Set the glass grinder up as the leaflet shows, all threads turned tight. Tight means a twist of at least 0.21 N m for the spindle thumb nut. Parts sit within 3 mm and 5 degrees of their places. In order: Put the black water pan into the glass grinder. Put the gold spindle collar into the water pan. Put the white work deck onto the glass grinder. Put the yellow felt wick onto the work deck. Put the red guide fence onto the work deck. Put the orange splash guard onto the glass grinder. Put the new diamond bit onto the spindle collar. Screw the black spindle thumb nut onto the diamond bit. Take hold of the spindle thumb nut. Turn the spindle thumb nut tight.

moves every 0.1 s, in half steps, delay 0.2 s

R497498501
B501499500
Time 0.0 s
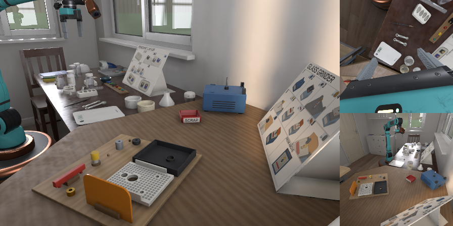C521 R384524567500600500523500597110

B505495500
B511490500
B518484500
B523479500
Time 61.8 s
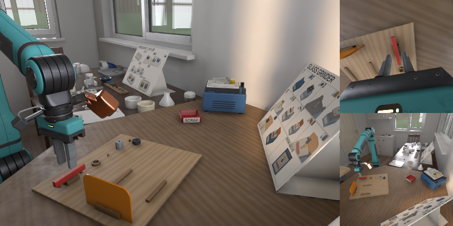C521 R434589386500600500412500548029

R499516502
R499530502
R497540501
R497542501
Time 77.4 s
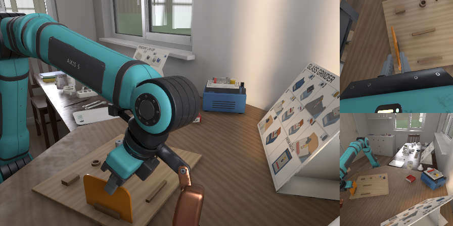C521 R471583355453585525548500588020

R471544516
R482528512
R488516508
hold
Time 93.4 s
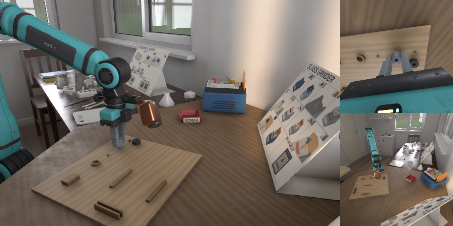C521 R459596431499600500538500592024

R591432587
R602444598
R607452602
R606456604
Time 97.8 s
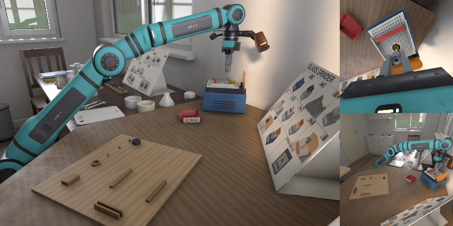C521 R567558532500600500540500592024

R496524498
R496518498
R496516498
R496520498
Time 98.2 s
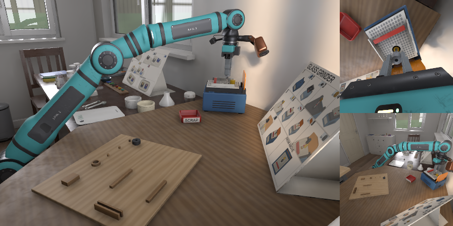C521 R567563532500600500540501592024

R496532498
R498542499
R498540499
R498532499
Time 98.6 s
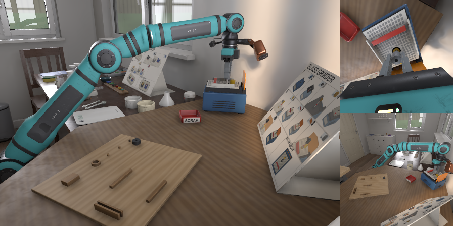C521 R567567532500600500540500592024

R496518498
hold
hold
hold
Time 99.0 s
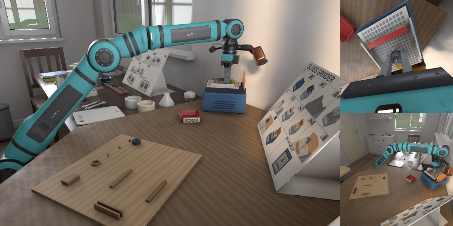C521 R567572532500600500540501592024

hold
R498496499500500500512
hold
hold
hold
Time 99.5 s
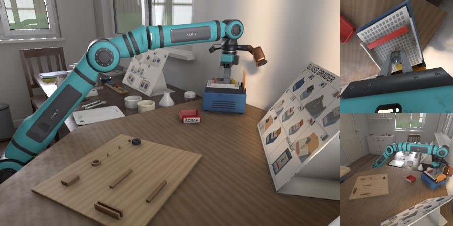C521 R567572532500600500540500592027

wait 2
R497482497
R497466497
R495440496
R488424488500498500500
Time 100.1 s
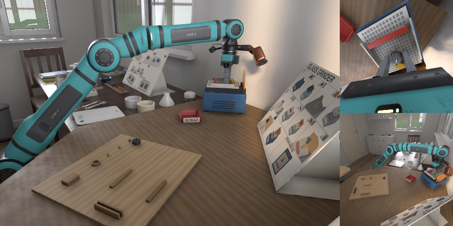C521 R567572532500600500540500592036

R463424465500496500500
R434440435500494500500
R408466411500492500500
R394490396500492500503
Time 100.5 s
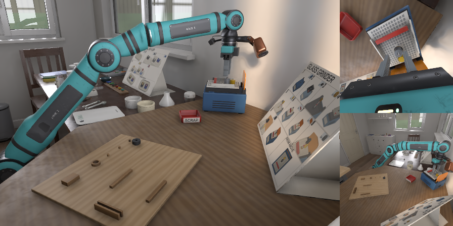C521 R565562530500600499539501592036

R391512393500490500500
R390524392500490500500
R388528391500490500500
R386528390500490500500
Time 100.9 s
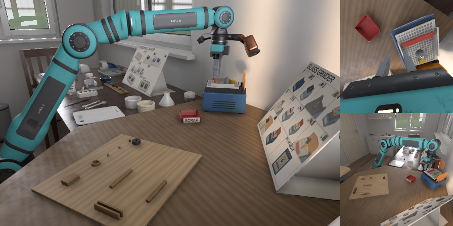C521 R550560515500600500535500594036

R387528389500490500500
R388528389500490500500
R388528389500490500500
R388528391500490500500
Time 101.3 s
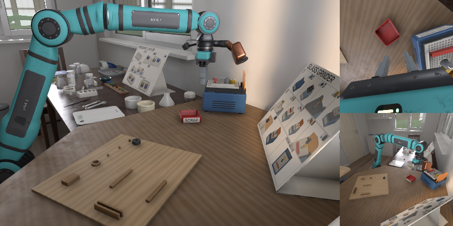C521 R534565498500600500530500596039

R388528391500490500503
R388528391500490500500
R390528390498490499500
R388528389498490499500
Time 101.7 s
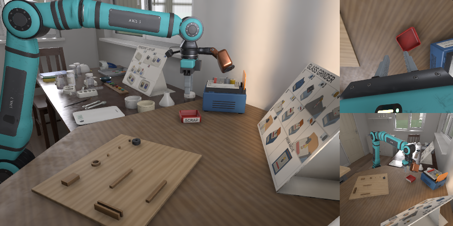C521 R517570482500600500525500597042

R390528392498490499500
R388530391500490500500
R390530392500492500500
R391532393499492502500
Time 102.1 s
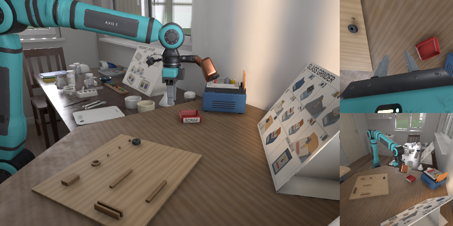C521 R500575465500600500519500598042

R395534399499492502500
R402540404497492501500
R412548415498492499500
R425556427498492499503
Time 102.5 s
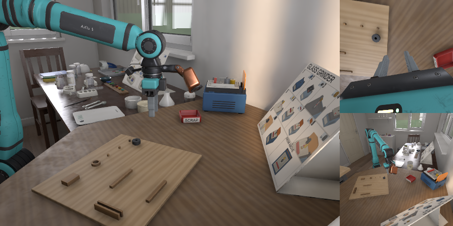C521 R484580449500600501515499599042

R444556448
R464550467
R481534483
hold
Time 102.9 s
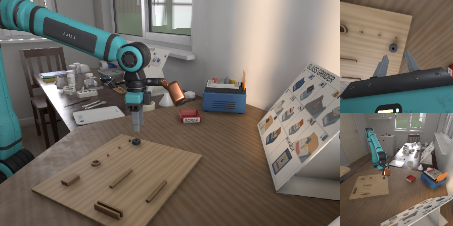C521 R473588438500600500511500599045

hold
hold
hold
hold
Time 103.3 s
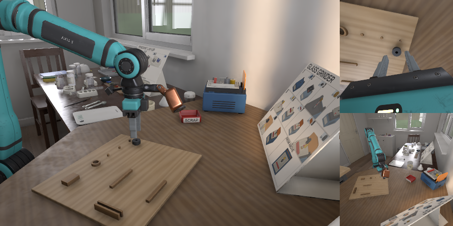C521 R472592437500600500511500599045

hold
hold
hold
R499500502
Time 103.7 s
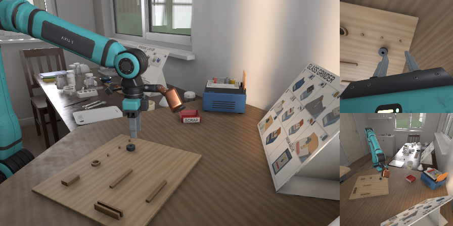C521 R472592437500600500511500599045

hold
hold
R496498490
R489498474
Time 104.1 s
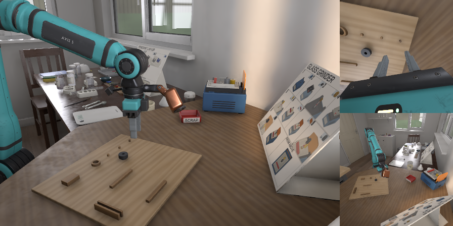C521 R472592437500600500511500599045

R480500446
R472502423
R466502405
R464502400
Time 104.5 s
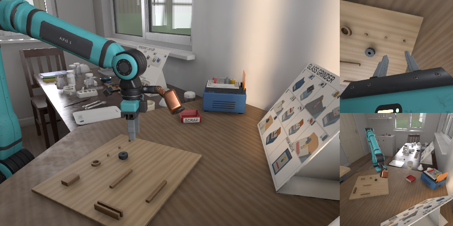C521 R471592433500600500511500599045

R470502413
R476500433
R484500461
hold
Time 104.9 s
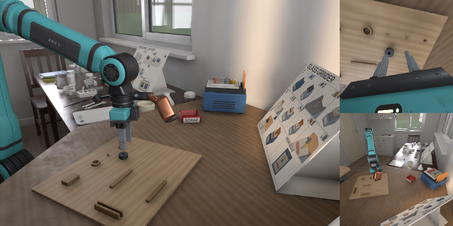C521 R466593418500600500511500599045

hold
hold
hold
R498512499
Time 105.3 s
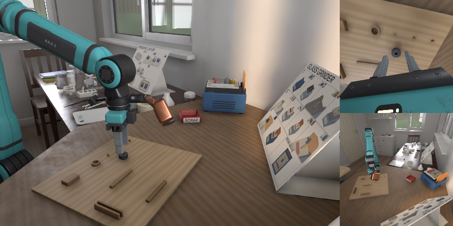C521 R465593415500600500511500599045

R498526499
R498538499
R498540499
R498530499
hold
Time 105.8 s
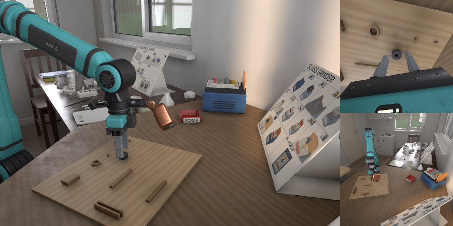C521 R465597415500600500511500599045

hold
R499500502500500500460
R499498502500500500460
R499498502500500500469
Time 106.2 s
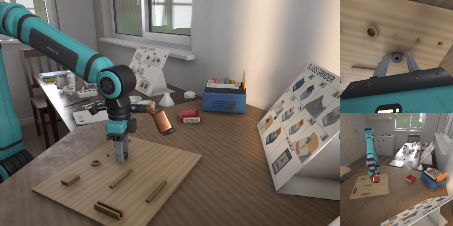C521 R464600414500600500511500599042

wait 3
R497482501
R501466503
R510440513
R524424530
